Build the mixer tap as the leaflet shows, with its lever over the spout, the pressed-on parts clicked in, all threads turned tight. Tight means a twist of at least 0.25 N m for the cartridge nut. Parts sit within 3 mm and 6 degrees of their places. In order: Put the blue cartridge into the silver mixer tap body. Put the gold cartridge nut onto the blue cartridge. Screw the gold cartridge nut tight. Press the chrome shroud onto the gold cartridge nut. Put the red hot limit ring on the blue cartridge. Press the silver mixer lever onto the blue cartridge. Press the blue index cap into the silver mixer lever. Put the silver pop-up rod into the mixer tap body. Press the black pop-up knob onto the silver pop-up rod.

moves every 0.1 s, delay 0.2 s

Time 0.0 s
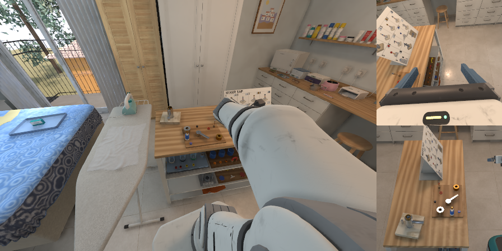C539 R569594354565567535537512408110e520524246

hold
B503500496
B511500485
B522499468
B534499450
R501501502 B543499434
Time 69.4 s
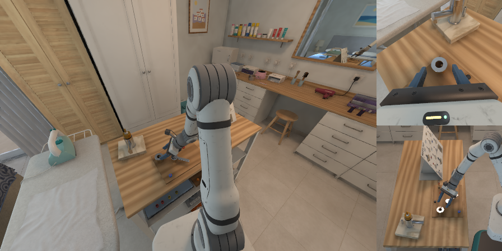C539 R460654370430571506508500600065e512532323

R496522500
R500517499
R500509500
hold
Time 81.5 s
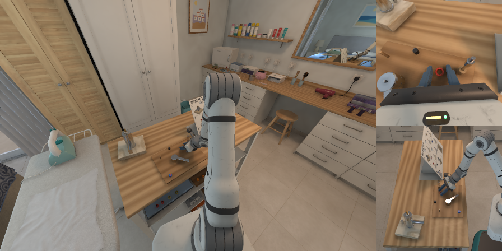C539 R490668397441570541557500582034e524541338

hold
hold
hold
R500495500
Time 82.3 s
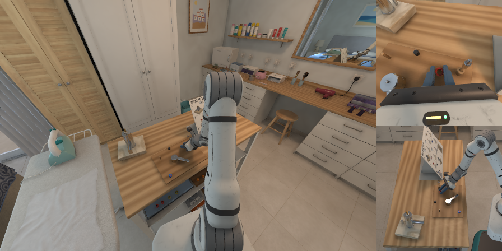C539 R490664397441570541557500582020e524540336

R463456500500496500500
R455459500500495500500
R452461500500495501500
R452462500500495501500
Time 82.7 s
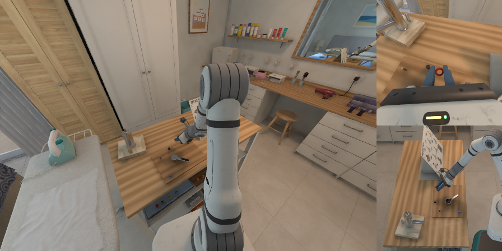C539 R479647397440570539554500584020e520531323

R452464500500495501500
R449466499500495500500
R447468499500494500500
R445472499500494500500
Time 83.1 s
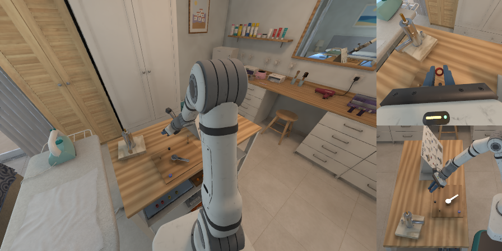C539 R459632397437570534548500588020e514527313

R444477500500494501500
R442482500500494501500
R441487500500494501500
R439491499500494500500
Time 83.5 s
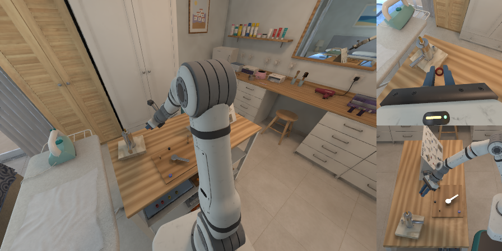C539 R437622397435570529541500591020e508527311

R439495499500493500500
R443499499500494500500
R451504500500495501500
R466509500500497501500
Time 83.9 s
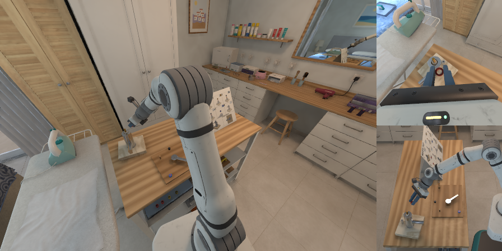C539 R413618396433570523532500595020e499531315

R484513500500498501500
R497511500
hold
R501501500
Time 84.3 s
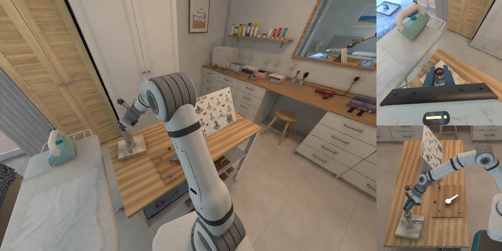C539 R401622396431570520528500596020e491536319

hold
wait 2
R501503500
R501507500
R501512500
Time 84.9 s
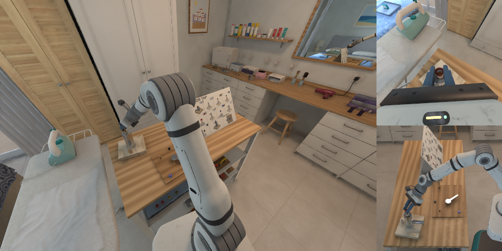C539 R401623396431570520528500596020e490536320

R500514499
R500517499
R500516500
R500511500
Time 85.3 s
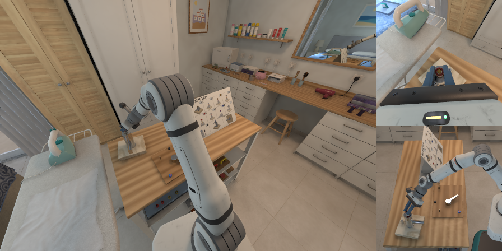C539 R401628396431570520528501596020e489537321

R500504500501500500500
hold
hold
R500501500499500500536
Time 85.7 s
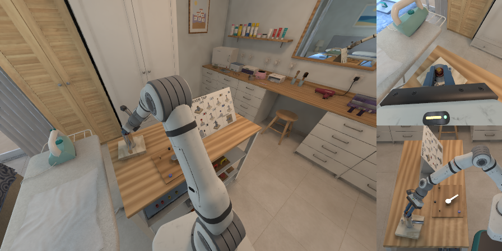C539 R401631396431569521528500596020e488539323

hold
hold
hold
hold
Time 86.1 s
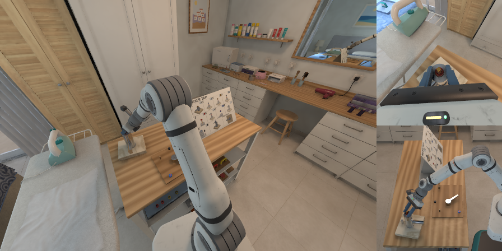C539 R401632396431569520528500596041e488539323

hold
R500498500
R500491499
R502481499
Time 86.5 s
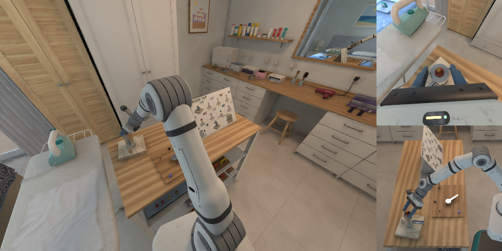C539 R401632396431570520528500596056e488539323

R507469498500498499500
R516464496500497498500
R532474491500494497500
R547490487499492496500
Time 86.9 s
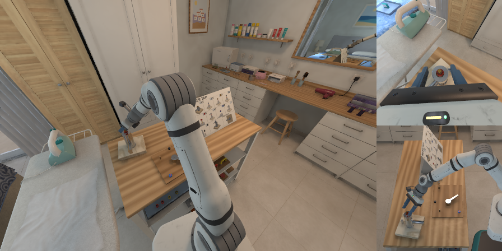C539 R403623395431570519527500596056e490536320

R555502485498490495500
R556506485499490495500
R556509484499490495500
R556512484499490495500
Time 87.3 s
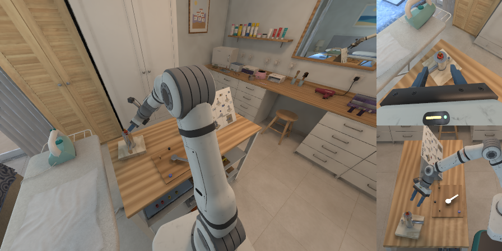C539 R421619391434574511516500599056e500531315

R555517485499490495500
R553521485499490495500
R552524486500490495500
R552526486500491495500
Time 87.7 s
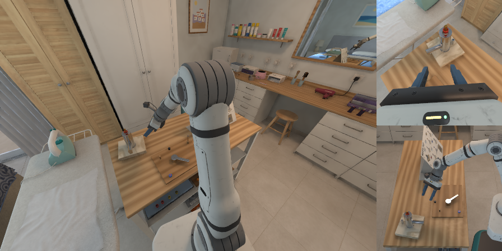C539 R446625384438579501501500600056e510527312

R551528486500491495500
R550529486500491495500
R549531487500491495500
R548531488500491495500
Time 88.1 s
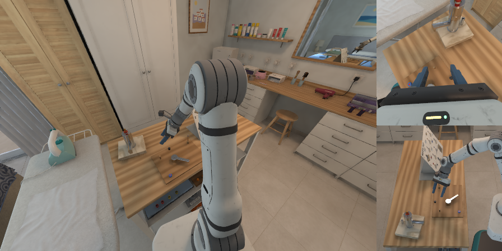C539 R464635379443582495490500600056e514527313

R545530488501492495500
R541528489501493496500
R531522491501494497500
R521515495500496498500
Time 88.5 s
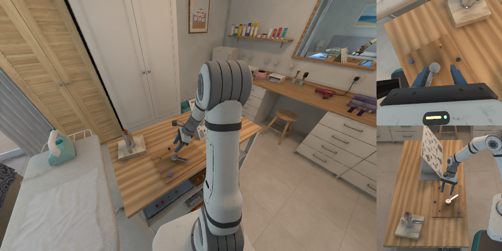C539 R483647374449585489479500598056e519529317

R510507497500498498500
hold
R500500500
hold
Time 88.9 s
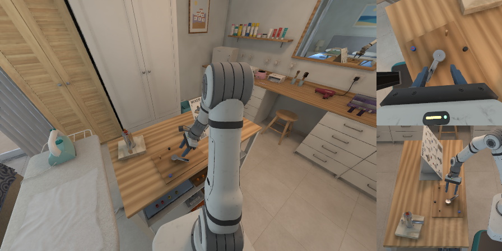C539 R490652373452587487474500597056e522530321

hold
hold
R492503498
R483508496
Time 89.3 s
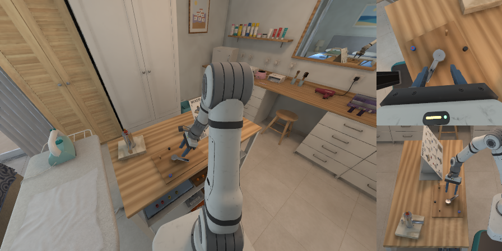C539 R490652373452587487474500597056e521530321

R474515494
R470519494500501500500
R477523494
R487525496
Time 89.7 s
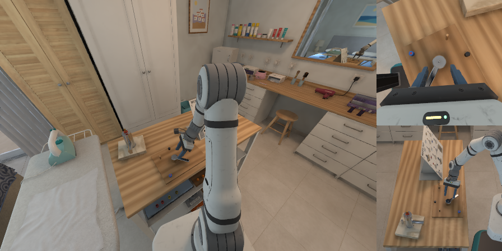C539 R483656371452587487474500597056e519531322

R496522499
R499516500
R500508500
hold
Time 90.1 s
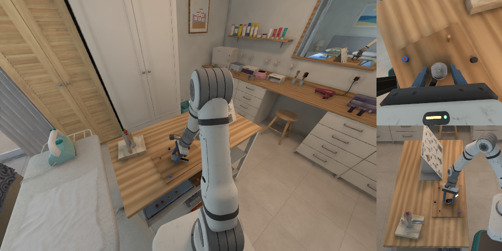C539 R478666370452587487475500597056e514535329

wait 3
R500500500500500500460
R500500500500500500460
R500500500500500500460
hold
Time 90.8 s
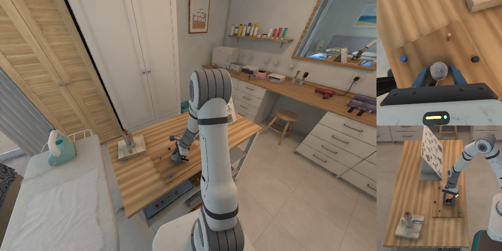C539 R478667370452587488475500597056e514536330

R500500500500500500460
R500500500500500500490
R500494500500500500490
R500485500500500500490
